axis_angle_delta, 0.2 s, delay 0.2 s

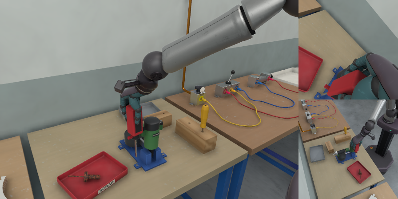R 633 -14 1076, -2 -6 -100, 95 -31 0, 36, tips 15 21 124, 21 72 126, 4 72 126, -13 72 122, -28 67 110. Camera 234 522 1455, 48 -77 -42, -85 -53 2

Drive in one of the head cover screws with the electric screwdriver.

position: 0.4 0.7 1.4; rotation: -0.83 0.55 0.06 0.4; gripper: 2.0; thumb: 0.1 3.4 -1.2; index: -0.1 -2.1 -0.6; middle: 0.0 -1.2 -0.4; ring: 0.1 -0.6 -0.2; little: 0.0 0.0 0.0
